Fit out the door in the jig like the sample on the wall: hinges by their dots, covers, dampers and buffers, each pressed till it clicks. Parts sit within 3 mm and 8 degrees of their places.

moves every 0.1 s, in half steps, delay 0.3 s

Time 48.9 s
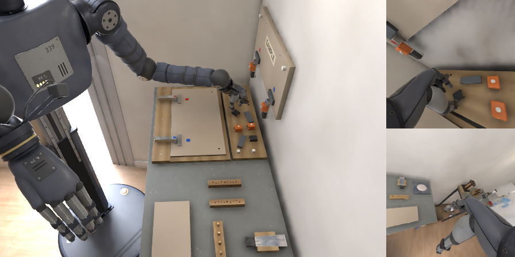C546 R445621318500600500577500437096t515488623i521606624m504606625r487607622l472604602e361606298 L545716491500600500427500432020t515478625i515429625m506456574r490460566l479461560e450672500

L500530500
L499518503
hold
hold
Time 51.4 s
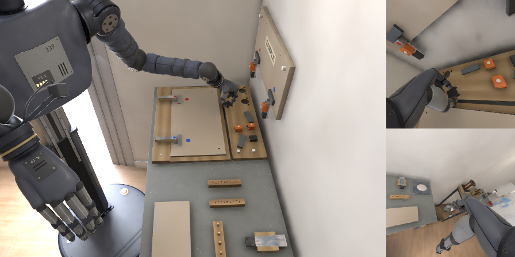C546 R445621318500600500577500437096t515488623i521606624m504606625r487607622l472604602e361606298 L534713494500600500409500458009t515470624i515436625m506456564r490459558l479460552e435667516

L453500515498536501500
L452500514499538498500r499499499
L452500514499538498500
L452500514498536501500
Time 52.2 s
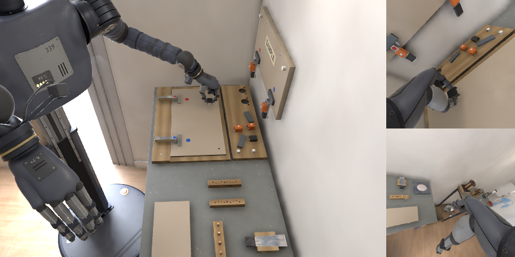C546 R445621318500600500577500437096t515488623i521606624m504606625r487607622l472604602e361606298 L513713500500600500401500511009t515470624i515436625m506455563r489457556l478458551e418643538

L453500515500538500500e490442525
L453502515498536501500e476468510
L453502515498536501500e461496494
L452500514500538500500e455510485
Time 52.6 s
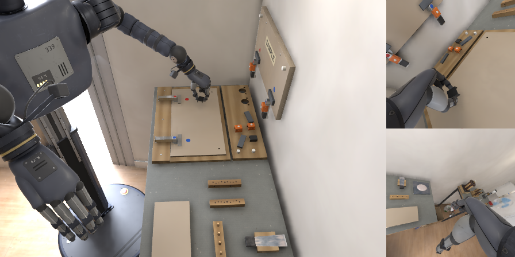C546 R445621318500600500577500437096t515488623i521606624m504606625r487607622l472604602e361606298 L503713503500600500408500538009t515470624i515436625m506455563r489457556l478458551e415631544

L451498512500538500500e460510485
L453500511500538500500e465508486
L454500513500538500500e470510486
L454500513500538500500e471514483
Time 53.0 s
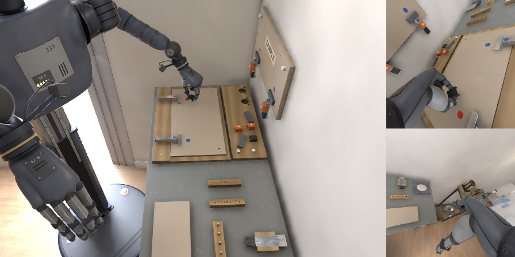C546 R445621318500600500577500437096t515488623i521606624m504606625r487607622l472604602e361606298 L493713506500600500421500562009t515470624i515436625m506455563r489457556l478458551e406631542

L452500514500538500500e472516482
L452500514500538500500e475516483
L454500513500538500500e480516484
L454500513500538500500e483516485
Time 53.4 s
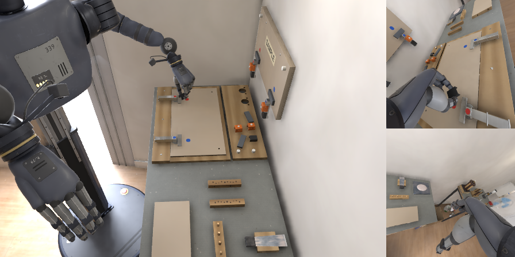C546 R445621318500600500577500437096t515488623i521606624m504606625r487607622l472604602e361606298 L484713508500600500438500579009t515470624i515436625m506455563r489457556l478458551e401632539

L452500514501538502500e484512486
L452500514499538503500e487512487
L455500514498538501500e489514486
L458504512500534500500e489514486
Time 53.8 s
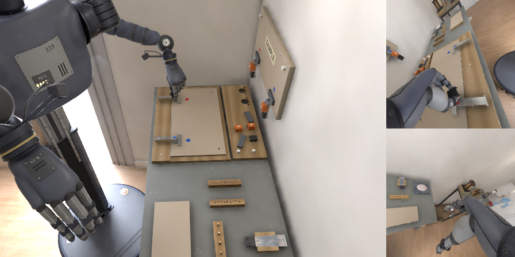C546 R445621318500600500577500437096t515488623i521606624m504606625r487607622l472604602e361606298 L474713511501600500462500593009t515470624i515436625m506455563r489457556l478458551e395636535

L466512510501526502500e491522482
L475520506501518502500e497528481
L488516503500510500500e499520487
hold
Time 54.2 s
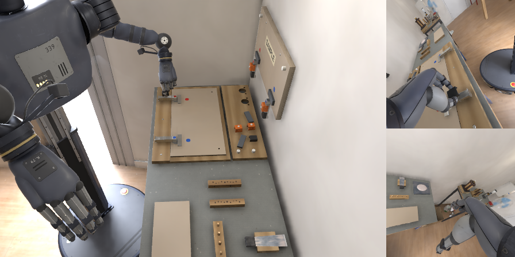C546 R445621318500600500577500437096t515488623i521606624m504606625r487607622l472604602e361606298 L464714514500600499489501599009t515470624i515436625m506455563r489457556l478458551e392639532

hold
hold
L500502500e501508494
L500506500e500516488
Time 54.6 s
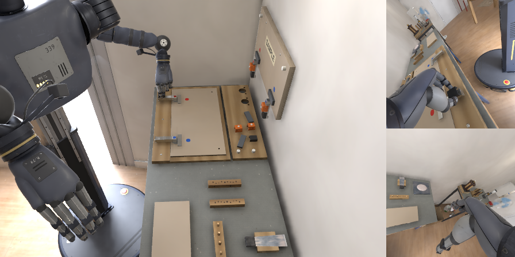C546 R445621318500600500577500437096t515488623i521606624m504606625r487607622l472604602e361606298 L461716515500600500497500600009t515470624i515436625m506455563r489457556l478458551e392642529

L500510500e499520484
L500514500e500520486
L500516500e503516489
L500514500
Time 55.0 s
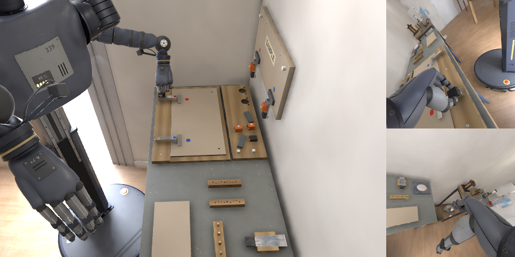C546 R445621318500600500577500437096t515488623i521606624m504606625r487607622l472604602e361606298 L461718515500600500497500600009t515470624i515436625m506455563r489457556l478458551e392645527

L500508500
hold
hold
Lt501493498i501507498
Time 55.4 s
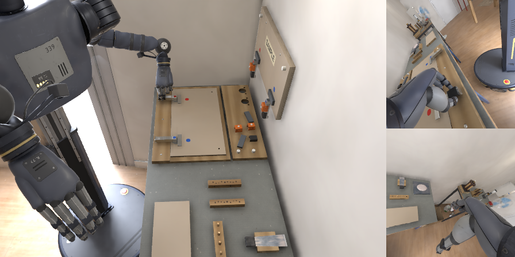C546 R445621318500600500577500437096t515488623i521606624m504606625r487607622l472604602e361606298 L461720515500600500497500600009t515470624i515436625m506455563r489457556l478458551e392647526

L500500500t500499500i500500501
L500498500t500501500i500498500
L500496500t500503500i500497500
L500484500t500504500i500497499e495506492
L501472497t500506500i500495500m500501503r500501502l500501501e492512484
L500474488i500497500m500500506r501503503l501503503e491510486
